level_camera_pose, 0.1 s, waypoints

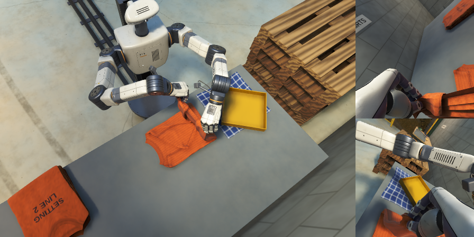R 29 943 543, 9 99 3, 92 -10 38, 2, tips 14 34 125, 21 51 126, 2 50 126, -13 48 122, -27 49 109. L 151 944 365, 7 95 -30, 45 23 86, 1, tips 15 -35 126, 22 -51 126, 3 -52 126, -12 -47 121, -28 -48 110. Base. Camera 2006, 2 91 40, 100 -2 0
R507736386509599503592490538002t500500500i500500500m500500500r500500500l500500500 L538736341507595470545523586001t500500500i500500500m500500500r500500500l500500500 B500500500

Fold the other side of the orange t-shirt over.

R504739383514599506592485537000t502520493i499488496m502492496 L534739339511595471546521586000t502478492i498512496m501507497r500499500l500499500
